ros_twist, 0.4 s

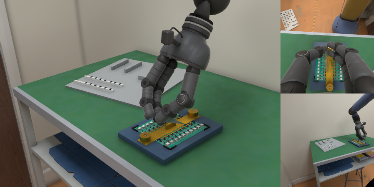R 716 -292 861, -57 -7 -82, -17 99 3, 0, tips 0 -12 177, 15 9 178, -15 10 178. Camera 390 -819 1189, 43 80 -41, 87 -50 -5

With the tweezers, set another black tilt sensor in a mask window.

twist: {linear: {x: -0.028, y: 0.163, z: 0.031}, angular: {x: 0.03, y: -0.09, z: 0.09}}
gripper: {position: 0.000}
thumb: {thumb_x: 0.000, thumb_y: -0.003, thumb_z: 0.001}
index: {index_x: 0.000, index_y: 0.000, index_z: 0.000}
middle: {middle_x: 0.000, middle_y: 0.000, middle_z: 0.000}
